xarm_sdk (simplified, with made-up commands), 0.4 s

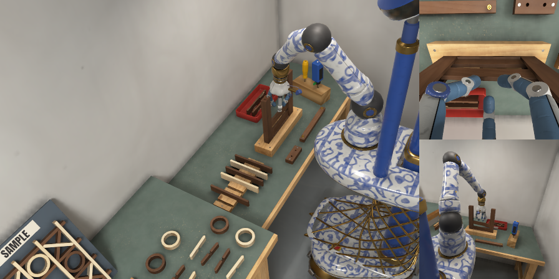R 455 -57 177, 7 0 -100, 50 86 3, 30, tips 0 -23 147, 20 11 147, -20 12 147. Base. Camera -239 1208 1395, 49 -53 -69, -82 -55 -15
arm.set_servo_cartesian([455.0, -56.8, 177.1, 178.2, 3.5, 149.6])
arm.set_gripper_position(179)
arm.move_thumb(0.0, -22.6, 146.7)
arm.move_index(20.1, 11.1, 146.8)
arm.move_middle(-20.4, 11.5, 146.6)
base.move(0.0, 0.0, 0.0)

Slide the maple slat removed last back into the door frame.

arm.set_servo_cartesian([455.9, -57.1, 183.2, 178.2, 3.6, 149.7])
arm.move_thumb(0.0, -22.1, 146.2)
arm.move_index(20.1, 11.2, 146.9)
arm.move_middle(-20.3, 11.5, 146.6)
base.move(0.1, 0.1, 0.0)
